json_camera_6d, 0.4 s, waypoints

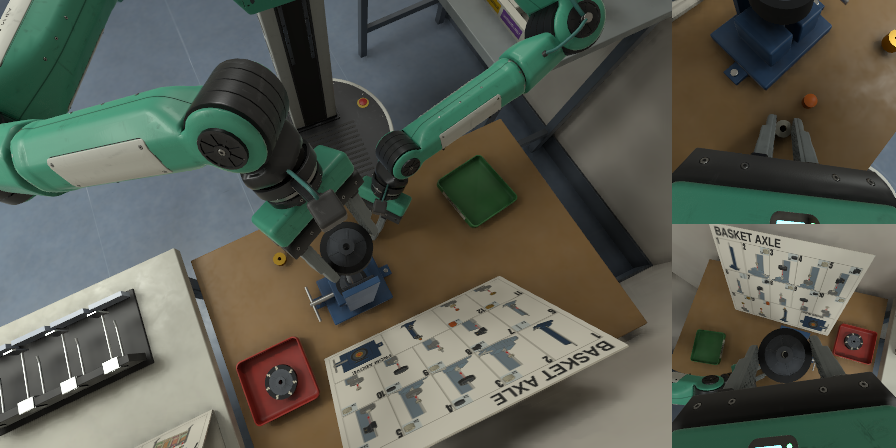R 16 30 442, 46 58 67, -64 74 -20, 65. L 76 16 824, -21 71 67, -87 -45 20, 20. Base. Camera 812, -7 -29 -95
{"right": {"position": [0.016, 0.030, 0.442], "rotation": [0.614, 0.339, -0.712, -0.639, 0.744, -0.197], "gripper": 0.065}, "left": {"position": [0.076, 0.016, 0.824], "rotation": [-0.451, 0.541, -0.710, -0.867, -0.454, 0.205], "gripper": 0.020}, "base": [0.000, 0.000, 0.000]}

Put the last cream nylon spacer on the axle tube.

{"right": {"position": [0.016, 0.036, 0.462], "rotation": [0.614, 0.339, -0.712, -0.639, 0.744, -0.197], "gripper": 0.054}, "left": {"position": [0.077, 0.016, 0.824], "rotation": [-0.451, 0.541, -0.710, -0.867, -0.454, 0.204], "gripper": 0.010}, "base": [0.000, 0.000, 0.000]}
